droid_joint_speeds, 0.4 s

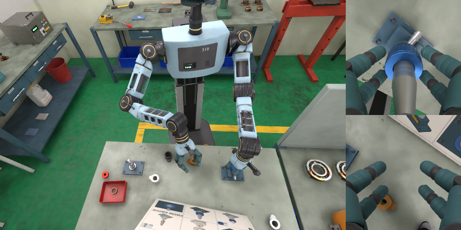R joints 47 34 -49 102 -140 79 -59, 583 -123 161, 52 17 -84, 31 -95 0, 41, tips 19 -29 131, 19 29 131, -19 29 131, -19 -29 131. L joints 56 -8 -18 44 10 -99 134, 604 95 93, 1 0 -100, 42 -91 0, 43, tips 18 29 131, 19 -29 131, -19 -30 131, -19 30 131. Torso joints 782. Base. Camera 870 -186 923, -61 2 -79, 13 99 -7

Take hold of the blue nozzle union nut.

[0.00, 0.00, 0.00, 0.00, 0.00, 0.00, 0.00, 0.63, 0.000, 0.000, 0.000, 0.000, 0.000, 0.000, 0.000, 0.000, 0.000, 0.000, 0.000, 0.000, -0.03, -0.08, 0.19, 0.02, -0.23, -0.01, 1.09, 0.71, 0.000, -0.015, 0.000, 0.000, 0.010, 0.002, 0.000, 0.012, 0.000, 0.000, -0.016, 0.000, 0.000, 0.000, 0.000, 0.000]
